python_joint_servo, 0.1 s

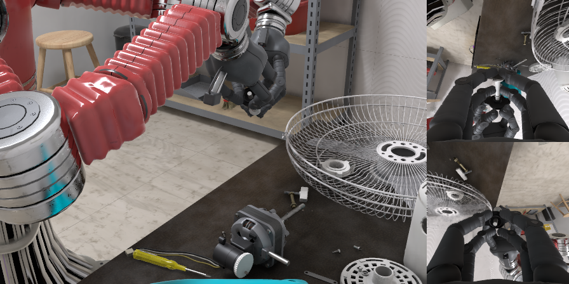R joints 80 66 -54 123 -85 63 89, 539 -181 207, 31 60 -73, -82 56 11, 11, tips 19 -16 145, 18 11 146, -18 6 144, -18 -11 146. L joints 91 9 -69 72 -74 77 35, 559 -142 165, -30 -64 -71, 91 -41 -2, 0, tips 18 8 147, 18 -8 146, -18 -10 144, -18 10 144. Torso joints 191. Camera 375 -1018 521, 11 89 -43, 99 -13 -2
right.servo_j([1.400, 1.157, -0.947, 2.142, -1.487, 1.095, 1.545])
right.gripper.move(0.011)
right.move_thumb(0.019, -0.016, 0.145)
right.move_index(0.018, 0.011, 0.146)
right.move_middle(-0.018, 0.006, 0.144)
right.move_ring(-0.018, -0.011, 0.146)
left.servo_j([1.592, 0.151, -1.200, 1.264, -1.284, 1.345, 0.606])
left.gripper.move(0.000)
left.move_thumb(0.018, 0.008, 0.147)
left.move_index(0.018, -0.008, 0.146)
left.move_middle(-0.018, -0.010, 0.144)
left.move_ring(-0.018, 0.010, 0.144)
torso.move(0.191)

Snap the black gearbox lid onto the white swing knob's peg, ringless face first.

right.gripper.move(0.000)
right.move_thumb(0.019, -0.014, 0.145)
right.move_index(0.018, 0.002, 0.143)
right.move_middle(-0.018, 0.003, 0.143)
right.move_ring(-0.018, -0.002, 0.142)
left.servo_j([1.602, 0.140, -1.200, 1.267, -1.283, 1.343, 0.623])
left.gripper.move(0.001)
left.move_index(0.018, -0.008, 0.147)
left.move_middle(-0.018, 0.004, 0.137)
left.move_ring(-0.018, -0.004, 0.137)
